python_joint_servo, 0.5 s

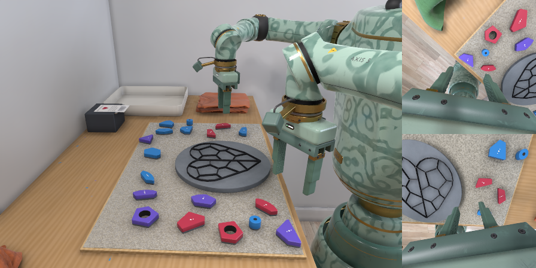R joints 106 39 -95 109 -120 105 20, 479 -157 134, 0 0 -100, 29 -96 0, 43. L joints 124 72 -108 137 130 -105 130, 360 283 153, 0 0 -100, 53 -85 0, 67. Torso joints 256. Base. Camera 504 759 454, 5 -91 -41, -100 -5 -1
right.servo_j([1.858, 0.685, -1.658, 1.900, -2.095, 1.837, 0.341])
right.gripper.move(0.043)
left.servo_j([2.158, 1.254, -1.890, 2.394, 2.274, -1.840, 2.261])
left.gripper.move(0.067)
torso.move(0.256)
base.move(0.000, 0.000, 0.000)

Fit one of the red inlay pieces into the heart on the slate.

right.servo_j([1.691, 0.699, -1.588, 1.807, -2.222, 1.838, 1.055])
left.servo_j([2.071, 1.272, -1.933, 2.394, 2.126, -1.757, 2.372])
